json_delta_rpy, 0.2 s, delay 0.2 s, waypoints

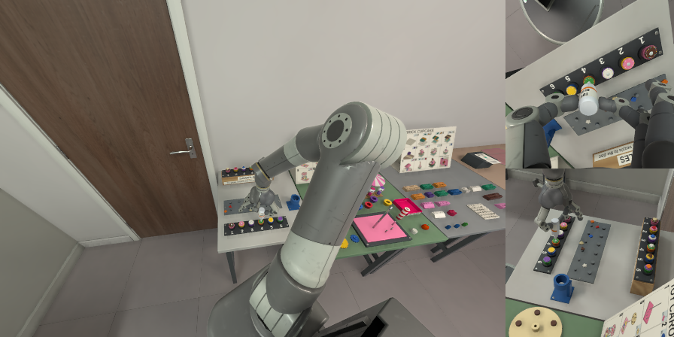R 401 -190 113, 0 0 -100, 81 58 0, 26, tips 0 -28 158, 30 101 173, 0 22 159, -30 100 174. Camera 11 111 826, 64 -41 -66, -54 -84 0

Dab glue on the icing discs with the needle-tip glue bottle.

{"arm": {"position": {"x": -10.8, "y": -16.8, "z": 10.0}, "rotation": {"roll": 0.1, "pitch": 0.4, "yaw": 0.0}, "grip": 0.08, "thumb": {"thumb_x": 0.0, "thumb_y": 2.8, "thumb_z": -0.8}, "index": {"index_x": 0.0, "index_y": 0.1, "index_z": -0.1}, "middle": {"middle_x": 0.0, "middle_y": -4.4, "middle_z": -1.6}, "ring": {"ring_x": 0.0, "ring_y": 0.1, "ring_z": 0.1}}}
